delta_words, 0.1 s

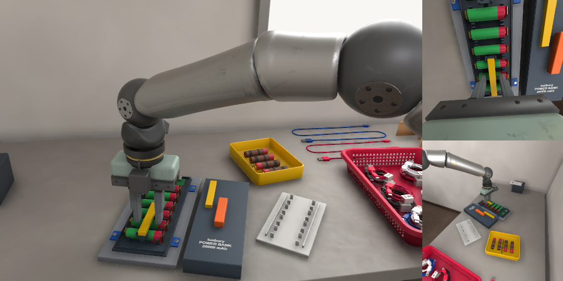R -106 435 574, 0 100 0, 99 0 -13, 30. Camera 1301, 1 43 90, 100 -3 0

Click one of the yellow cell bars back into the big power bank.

R right 0 tipaway 0
